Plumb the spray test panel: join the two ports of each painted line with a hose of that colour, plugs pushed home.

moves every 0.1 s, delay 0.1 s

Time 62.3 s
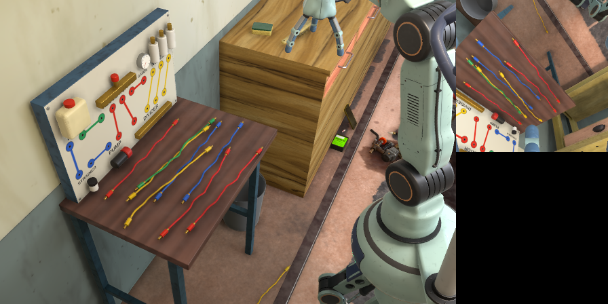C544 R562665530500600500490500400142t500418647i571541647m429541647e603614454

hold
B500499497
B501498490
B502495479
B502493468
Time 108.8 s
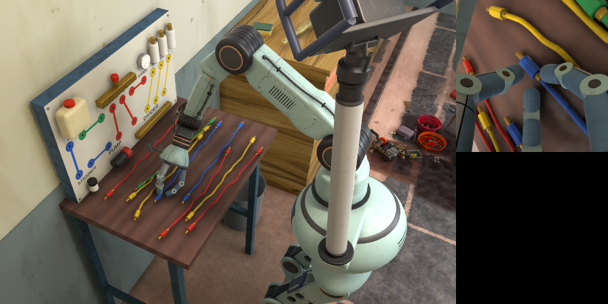C544 R451774484466567434531574560019t500482647i515508647m485508646e509656505

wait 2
Rm500503501
hold
Rt500502500i492497500m507498501
Ri489496497m510497498
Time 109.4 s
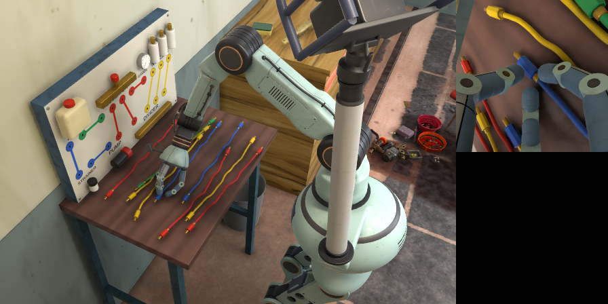C544 R451774484466567434531574560016t500483647i514506647m486506647e509656505

Ri491497497
R500501500i494498497m507498497
Ri494498497m507498497
Rm508498497
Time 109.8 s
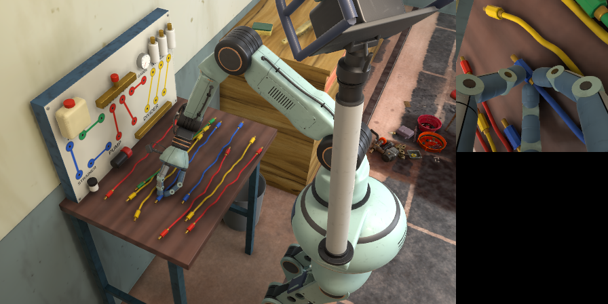C544 R451775484466567434531574560008t500484647i509504646m491504646e509657505

hold
hold
hold
hold
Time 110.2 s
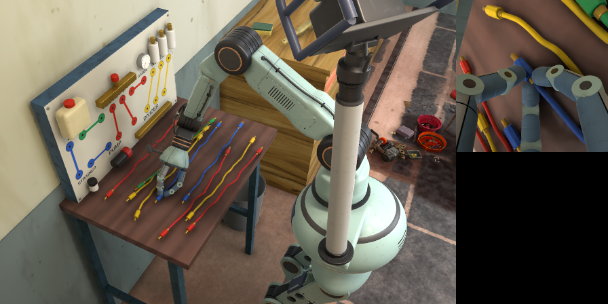C544 R451775484466567434531574560008t500484647i509504646m491503646e509657505

R500498500
R500494500500499501500
R500489500
R499484499499501500500
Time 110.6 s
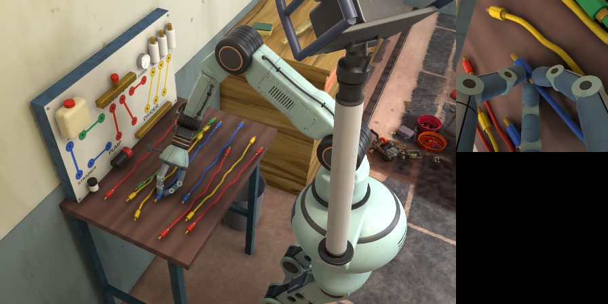C544 R451772484466567434530574560008t500484647i509504646m491503646e510655505

R494477497495508498500
R488472494490515496500
R484472492486519495500
R481474491484521495500
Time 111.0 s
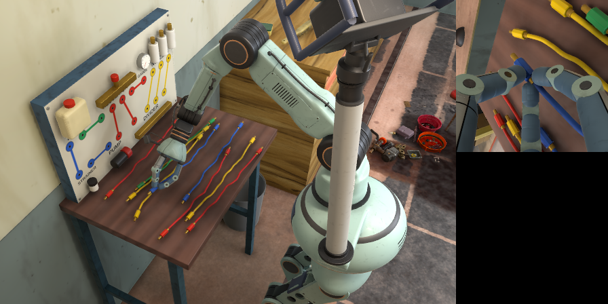C544 R446761481457560433544579543008t500484647i509504646m491503646e513649502

R480476491484522495500
R480477492484523495500
R480477492483523495500
R480477492483522495500
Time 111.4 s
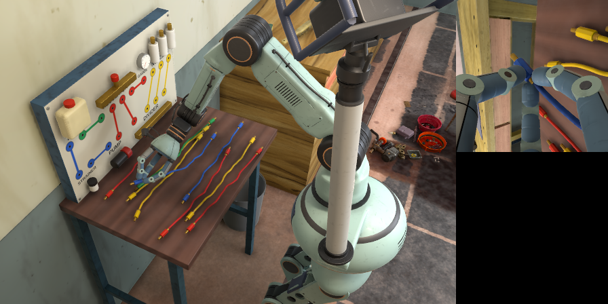C544 R437751478439549437559580506008t500484647i509503646m491503646e515645498

R480477493483522495500
R480477493483522495500
R480478493483522495500
R480477493483522495500
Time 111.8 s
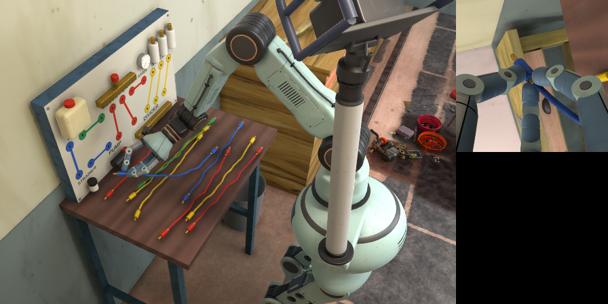C544 R427740475424540449561571466008t500484647i509503646m491503646e517640492

R480478493483522496500
R479478494483522496500
R479478495483522495500
R478478496483521495500
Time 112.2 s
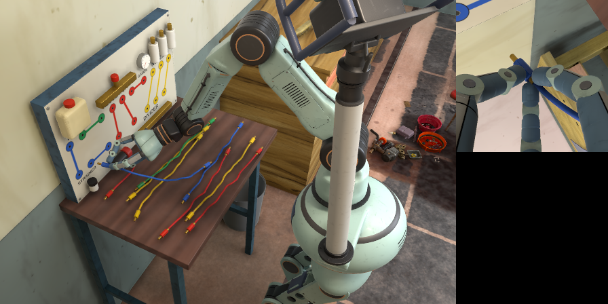C544 R417730472412536468547551428008t500484647i509503646m491503646e519635484

R474479500483520496500
R470481504485518496500
R472488507491511497500
R477495509
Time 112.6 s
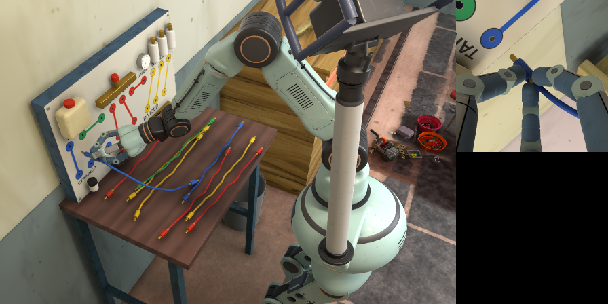C544 R406723474409536480533535412008t500484647i509503646m491503646e519634480

R486500508
R492501505501500501500
R497500502
hold
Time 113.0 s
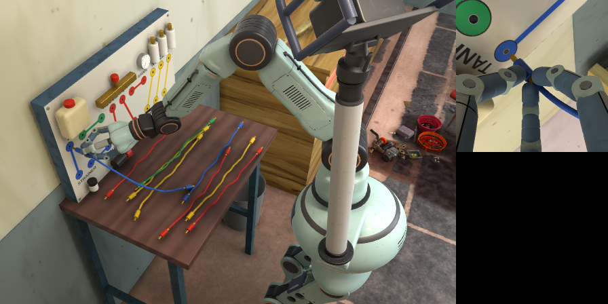C544 R402723476408535481532535412008t500484647i509503646m491503646e517637481

hold
hold
R498500501
R496500502
R496500502
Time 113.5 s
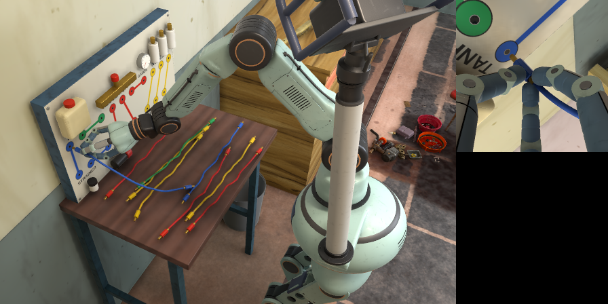C544 R401723476408535481532535412008t500484647i509503646m491503646e516637481

R496499502
R495499502
R495500503
R496500502
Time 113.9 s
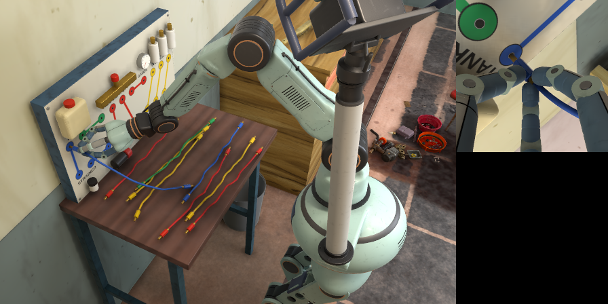C544 R399723477409535481532535412008t500484647i509503646m491503646e515638481

R497500501
R498500501m508497497
Rm509497497
hold
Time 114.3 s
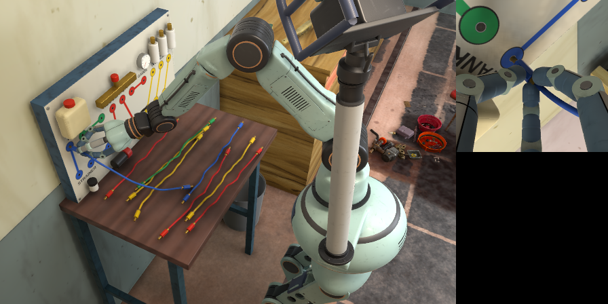C544 R399723478409535481532535412008t500484647i510504646m492504646e515638481

hold
R497499501m509496496
R496499502
R495498503m509496496
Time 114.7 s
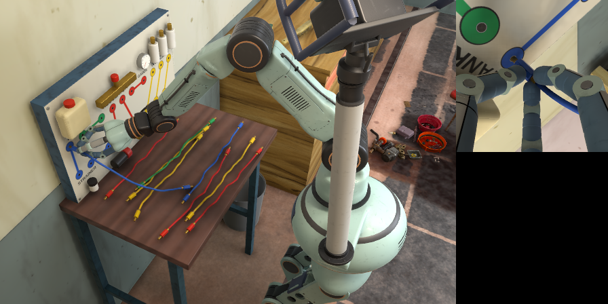C544 R398723478409535481532535412008t500484647i511504646m493504647e515638481

R494498505m509496496
R493499505i491497496
R493499505m509495496
R492499505i490495496
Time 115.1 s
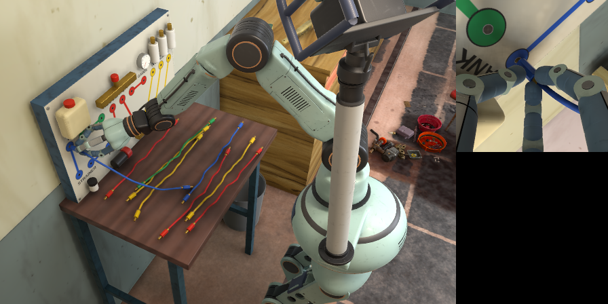C544 R397722479409536480533535412009t500485647i511506647m494506647e515639482

R491500505
R491500505m509494496
R491500505t500499499
Ri490493495
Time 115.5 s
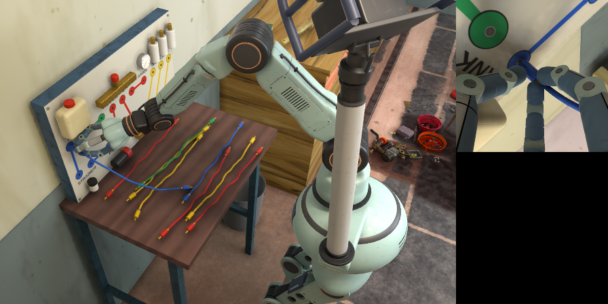C544 R397723479409535480532535412010t500485647i511508647m494508647e514639482

hold
hold
R492498506
hold
R492497507t500498502
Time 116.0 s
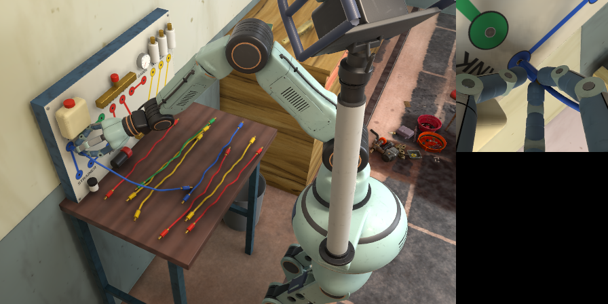C544 R397723479408535480532535412010t500486645i511509647m494509648e514639482

R492496507t500497503
hold
Rt500496502
R493497506t500495501
